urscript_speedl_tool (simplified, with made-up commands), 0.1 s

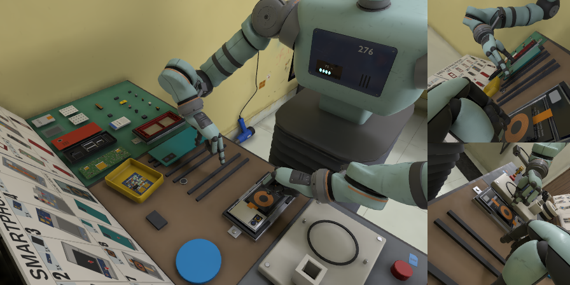R -7 480 531, 0 100 -1, 67 -1 -74, 60, tips 13 -11 103, 13 88 104, 6 37 63. L 132 487 406, -35 91 21, 84 41 -36, 0, tips 18 -37 67, 14 -40 104, 5 -37 62. Base. Camera 537, 0 64 77, 100 -1 0

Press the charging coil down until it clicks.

right: speedl(in_tool([-0.013, -0.228, -0.010, -0.05, -0.01, -0.15]), a=5)
right: rq_move(63)
right: set_thumb([0.000, 0.000, 0.000])
right: set_index([0.000, 0.000, 0.000])
right: set_middle([0.000, 0.000, 0.000])
left: speedl(in_tool([-0.005, 0.009, 0.066, 0.00, 0.00, 0.00]), a=5)
left: rq_move(255)
left: set_thumb([0.000, 0.000, 0.000])
left: set_index([0.000, 0.000, 0.000])
left: set_middle([0.000, 0.000, 0.000])
set_base([0.000, 0.000, 0.00])
